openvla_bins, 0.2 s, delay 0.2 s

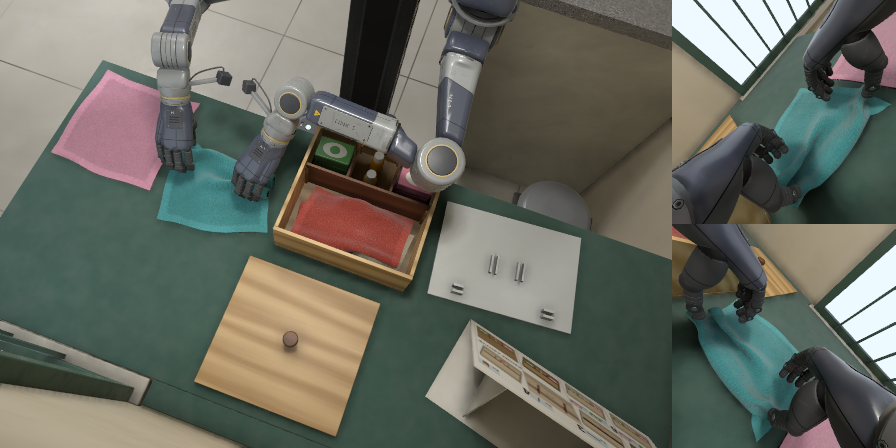R -326 -158 1195, -7 36 93, -4 93 -37, 47, tips 15 16 124, 21 78 126, 4 78 126, -12 78 122, -29 80 110. L -181 -101 1180, -7 36 93, 67 -67 31, 49, tips 15 -15 125, 21 -79 125, 4 -79 126, -13 -77 122, -28 -81 109. Base. Camera 1130, 7 -36 -93

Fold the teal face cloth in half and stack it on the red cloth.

121 144 115 128 128 128 132 128 128 128 128 128 128 128 128 128 128 127 128 128 128 128 123 139 118 128 128 128 134 128 127 128 128 129 128 128 129 128 128 130 128 128 129 128 128 128 128
